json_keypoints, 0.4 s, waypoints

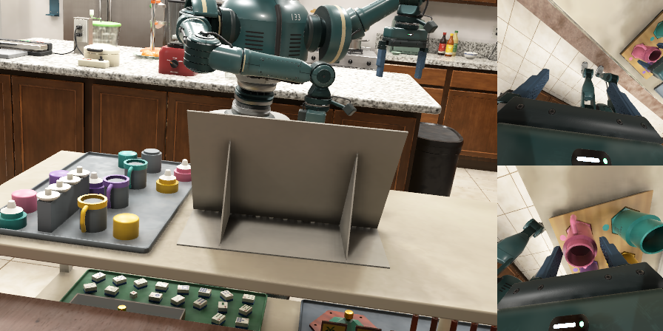R 439 17 99, 0 -1 -100, 90 -43 1, 71. L 372 282 310, 0 0 -100, 0 -100 0, 110. Base. Camera 1753 -590 494, -91 30 -29, 29 95 8
{"right": {"points": [438.8, 17.9, 219.3, 398.1, 36.4, 99.0, 479.9, -2.8, 99.5]}, "left": {"points": [371.8, 282.4, 430.2, 371.9, 217.3, 310.2, 371.8, 347.3, 310.1]}, "base": [0.0, 0.0, 0.000]}

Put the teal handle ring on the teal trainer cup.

{"right": {"points": [438.7, 17.9, 248.4, 398.1, 36.4, 128.1, 479.9, -2.6, 128.7]}, "base": [-0.2, 0.1, 0.000]}
